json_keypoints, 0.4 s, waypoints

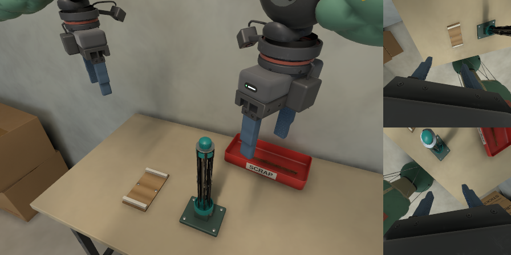R 579 -62 1097, 0 1 -100, 94 -34 0, 70. L 561 323 1101, 0 0 -100, -32 -95 0, 70. Camera 295 -122 1322, 65 46 -60, 57 -82 -2
{"right": {"points": [579.1, -63.1, 1217.3, 537.3, -47.1, 1097.3, 621.5, -77.6, 1097.3]}, "left": {"points": [560.9, 323.3, 1221.0, 546.6, 280.1, 1101.1, 575.6, 365.5, 1100.8]}}

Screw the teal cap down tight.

{"right": {"points": [562.9, -171.6, 1220.9, 517.9, -166.4, 1101.0, 607.1, -176.0, 1100.8]}, "left": {"points": [561.0, 322.5, 1221.5, 546.6, 279.5, 1101.6, 575.6, 364.9, 1101.4]}}
